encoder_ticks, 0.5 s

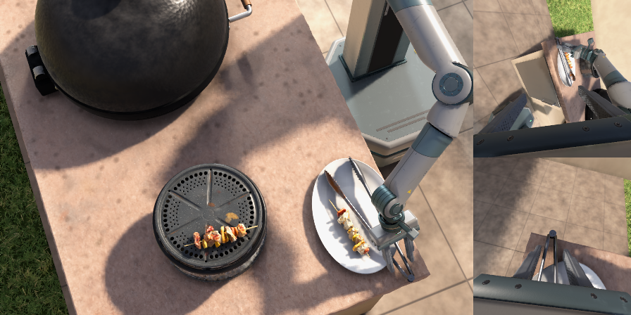R joints 89 -7 123 70 115 52 -88, 803 -439 54, 50 5 -87, 10 -99 0, 54. L joints 88 24 -83 70 -56 71 -151, 700 -19 312, -15 -69 -71, -14 -69 71, 128. Torso joints 865. Camera 1067 -931 2080, -34 8 -94, 36 93 -5
3059,1969,3449,2849,3357,2634,1047,54,3049,2315,1107,2848,1412,2850,336,128,865

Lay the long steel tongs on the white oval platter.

3166,1921,3426,2986,3316,2699,1029,93,3048,2316,1107,2849,1412,2850,336,128,865
